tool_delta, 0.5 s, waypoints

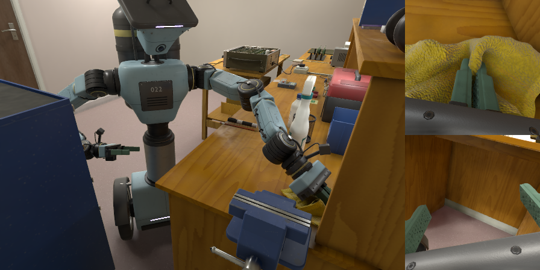R -299 540 861, 100 -4 -7, -8 -42 -90, 110. L 345 430 420, 63 47 -62, -71 1 -71, 4. Camera 1209, 1 47 88, 100 -1 0

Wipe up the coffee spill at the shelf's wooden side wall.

R500500500 L508529509490502505496
